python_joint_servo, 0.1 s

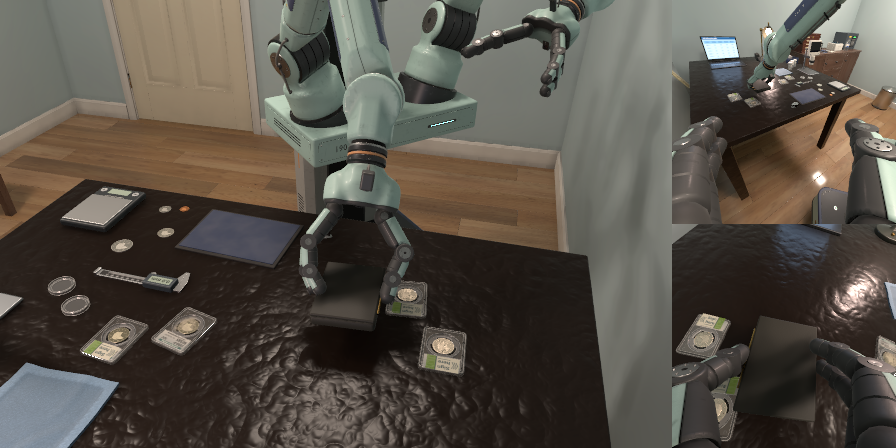R joints -15 39 -35 95 123 -22 -9, 748 -470 74, 50 -44 -75, -56 -82 11, 81, tips 0 -56 177, 15 42 178, -15 53 178. L joints -8 12 -9 124 49 64 -48, 502 23 249, 17 -91 -38, -97 -23 12, 152, tips 0 92 177, 15 -91 178, -15 -91 178. Torso joints 358. Camera 1291 -774 590, -74 39 -55, 47 88 -1
right.servo_j([-0.256, 0.678, -0.610, 1.659, 2.144, -0.388, -0.165])
right.gripper.move(0.081)
right.move_thumb(0.000, -0.056, 0.177)
right.move_index(0.015, 0.042, 0.178)
right.move_middle(-0.015, 0.053, 0.178)
left.servo_j([-0.144, 0.208, -0.153, 2.166, 0.852, 1.117, -0.837])
left.gripper.move(0.152)
left.move_thumb(0.000, 0.092, 0.177)
left.move_index(0.015, -0.091, 0.178)
left.move_middle(-0.015, -0.091, 0.178)
torso.move(0.358)

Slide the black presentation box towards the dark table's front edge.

right.servo_j([-0.426, 0.652, -0.750, 1.820, 2.007, -0.299, -0.044])
right.gripper.move(0.065)
right.move_thumb(0.000, -0.043, 0.176)
right.move_index(0.015, 0.037, 0.177)
right.move_middle(-0.015, 0.038, 0.177)
left.servo_j([-0.144, 0.207, -0.153, 2.167, 0.855, 1.115, -0.838])
